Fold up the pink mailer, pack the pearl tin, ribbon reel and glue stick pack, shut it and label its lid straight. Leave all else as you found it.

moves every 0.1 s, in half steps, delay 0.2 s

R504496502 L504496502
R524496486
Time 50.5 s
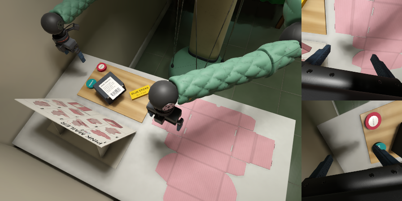C562 R384688417500600500585500447110e430651534 L498677317500600500585500447110e615627368

R555496461
R578496444
R582494440500498500460
R581494442500498500460
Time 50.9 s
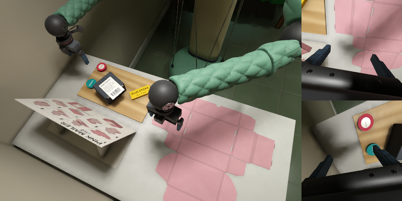C562 R394688410500600500585500447110e433654529 L498677317500600500585500447110e615627368

R580496445501500498471 L502498501
R580496448503498499500
R582494449503498499500
R584492450506498497500
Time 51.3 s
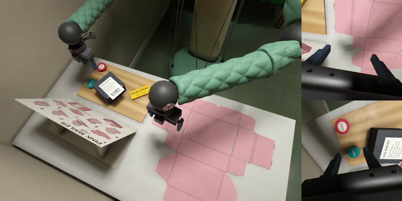C562 R411688397501600501586500448060e440657518 L498677317500600500585500447110e615627368

R584492450510496494500
R563492463509496496500
R525494486
hold
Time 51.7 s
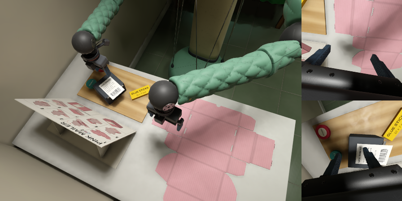C562 R428687387503600507587501450060e446658506 L498677317500600500585500447110e615627368

hold
R500496504
hold
hold
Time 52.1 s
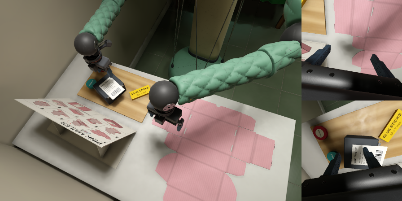C562 R428687387503600508587501450060e446658505 L498677317500600500585500447110e615627368

R501496503
hold
R503496504
hold
hold
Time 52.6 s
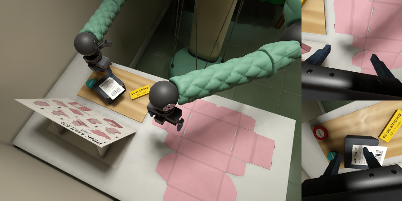C562 R428686387504600508587501450060e446658506 L498677317500600500585500447110e615627368

hold
Re469476490
Re442460498
R499496502e421444503
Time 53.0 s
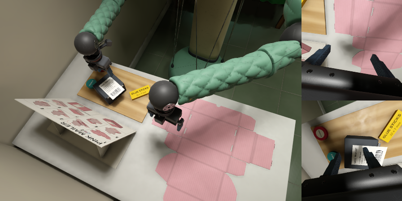C562 R429686387503600508587501450060e446658506 L498677317500600500585500447110e615627368

Re433448498
Re444452495
Re445450493
Re456456490
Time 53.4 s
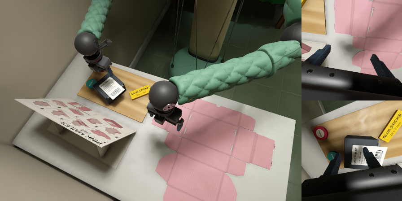C562 R428686387503600508587501451060e430647509 L498677317500600500585500447110e615627368

hold
hold
hold
B500501500
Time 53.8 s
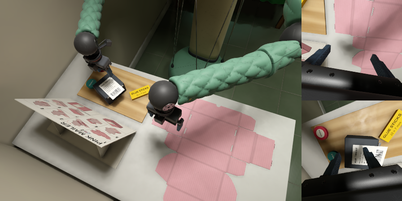C562 R428686387503600508587501450060e424641510 L498677317500600500585500447110e615627368

B500505500
B499513500
B499521499
B499528498
B498536499
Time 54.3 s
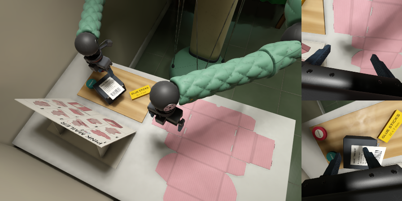C562 R431687386504600507587500450060e429641507 L501677316501600500585499447110e619627366

B497542499
B497547498
B497553498
B497556498
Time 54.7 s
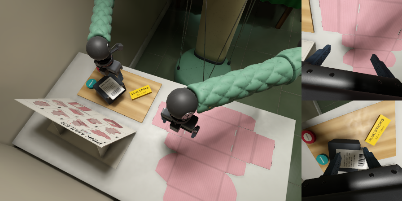C562 R446686378504600508587501450060e444641499 L515677308500600500585500447110e635627357

B497558498
B497561499
B497560499
B497560498
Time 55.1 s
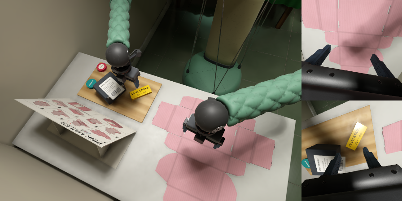C562 R466686367504600508586501449060e466641488 L535677297500600500584500446110e655627344

B497558498
B497554499
B497550499
B497546498
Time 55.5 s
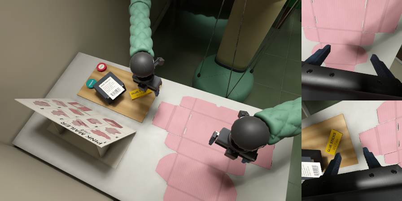C562 R488686355503600508586501449060e488641476 L557677284500600500584500446110e676627332

B498539498
B498532499
B499525500
B499518500
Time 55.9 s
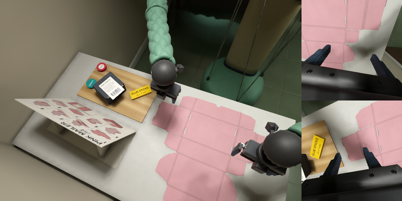C562 R504686346503600508586501449060e503641468 L572677275500600500584500445110e691627323

B499509500
hold
hold
hold
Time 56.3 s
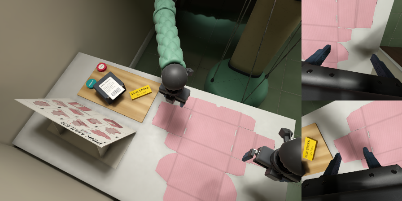C562 R510686343504600508586501449060e508641466 L578677272500600500584500445110e695627320

hold
hold
R531492471503500499500 L501500532496516500500
R558490443504498497500 L497504564491530500500
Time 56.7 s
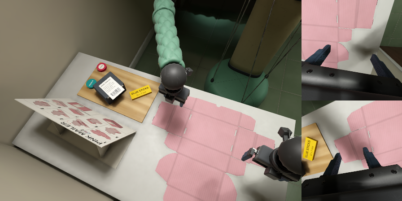C562 R509686343504600507586501449060e508641466 L577677272500600500584500445110e695627321

R570490433506496497500 L494506574489534499500
R569490435509494496500 L491504577489534499460
R566490436514492491500e540480392 L488504577489534499460
R568488437519490490500e521454384 L489504580489536499460
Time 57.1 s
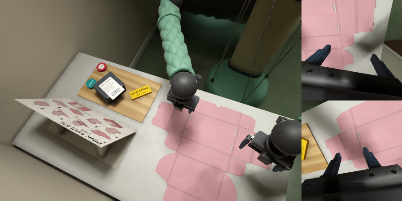C562 R521685332506599512587501450060e515642449 L576679285500600493570495429110e699630322

R570488438522490489500e508428379 L489504583490536497460
R564488444523490487500e509420382 L488504586490536497460
R535490469514494491500e511448424 L487504584491534500460
Re510478465 L486504590489534499460
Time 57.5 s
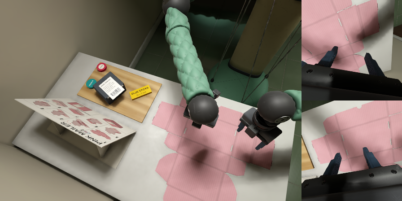C562 R536684317512595527590501457060e518629427 L573680303499599485548487413056e700631323

L484502593490534497473
L480500596490534497500
L478502595490534497500
L478504595490536497500
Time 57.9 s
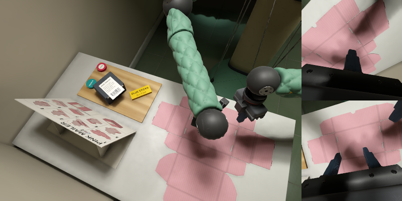C562 R539683315514594532591501459060e518627424 L570681322495597478524480405000e698633325

L482504593489536499500e466502504
L481504594489534499500e463500505
L480502596490536497500
L484500585492532498500
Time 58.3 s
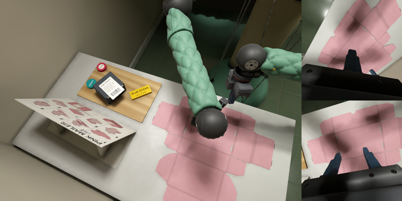C562 R539683315514594531591500459060e518627424 L565683342490595472497471404000e691634326

L489500553496520500500
R502496501 L498498517498506499500
hold
hold
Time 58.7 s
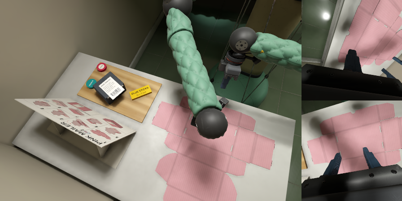C562 R538683315514594531591500459060e518627424 L562683357486594469479466408000e686634327

hold
hold
L503496504
R504496502 L504494505
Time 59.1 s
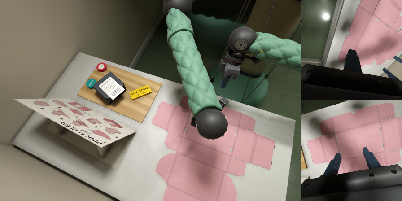C562 R539683314514594531591500459060e518627424 L562683357486594469479467408000e686634327

hold
hold
hold
R501536503 L499522502506504497500
R501574503 L496546503513508493500
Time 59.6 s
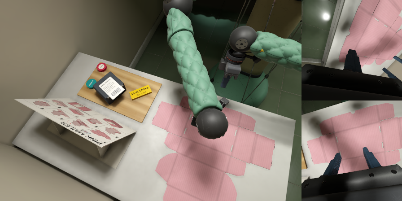C562 R539683315514594531591500459060e518627424 L562683357486594469479467408000e686634327

R503590504 L496554503516510491500
R502584501 L496552503516510491500
R502584501 L496552503515510492500
R504582502 L496554503515510492500
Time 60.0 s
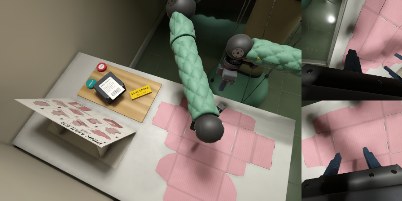C562 R539699315514594532591500459060e523631423 L561693357490597479472477407000e686637329

R501556503 L496552503515510492500e483506507
R501530503 L496552503516510491500
R501518503 L496552503515508490500
R501514503 L496548503514508491500
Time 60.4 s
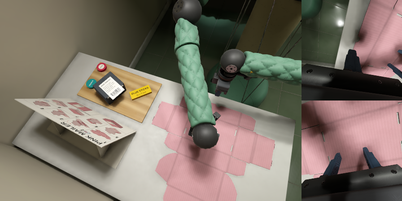C562 R539714315514594532591500459060e528635422 L560705357495600492463491407000e684639331

R501508503 L498528504509506496500
hold
hold
L501498498
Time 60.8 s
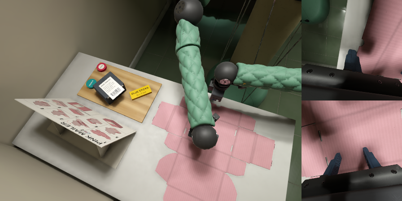C562 R539716314514594531591500459060e529635421 L559714358500600500459500409000e682640333

hold
hold
L500498500
hold
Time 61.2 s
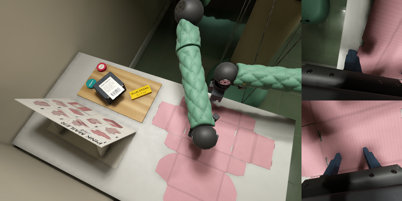C562 R539716314514594531591500459060e529635421 L559714357500600500459500409000e682640333

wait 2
R501512503 L499506502
R501516503 L500514500
R501518503 L501518498
L498516495
L495510488
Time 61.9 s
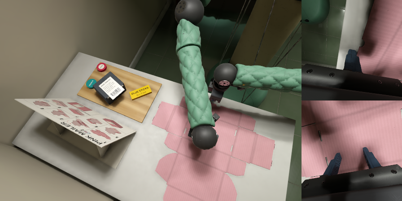C562 R539716314514594532591500459060e530635420 L559716357500600500459500409000e681641334

L492502485
L494496486
L496486491
L495474493494500503500
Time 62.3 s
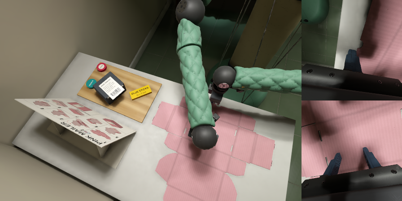C562 R539716314514594532591500459060e530634420 L558718356500600501459501409000e680641334

L496466491486500506500
L495464488476500510500
L494464486469500515500
L492464482465500518500
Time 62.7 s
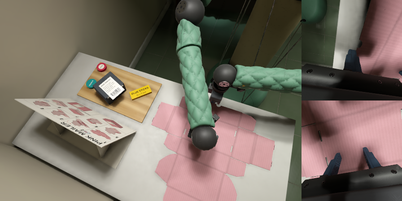C562 R539716314514594531591500459060e530634420 L558713354498600494459494409000e681639332

L491466479465500518500e499484486
L489472474464500517500
L486476467466500516500
L482482458474500511500
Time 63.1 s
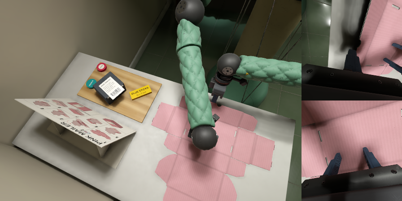C562 R539716314514594531591500459060e530635420 L556707351486595470461467414000e682637329

L477490446482500508500
L471496436481500510500
L469500431475500512500
L469514431473500513500e479494500
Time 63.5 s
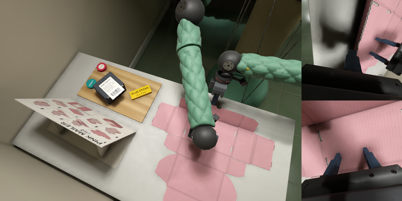C562 R539716314514594531591500459060e530635420 L552704342479587454464450421000e681635328

L472530437474500511500e477500506
L478540452475500512500e479510514
L485538469475500512500
L493528480485500508500
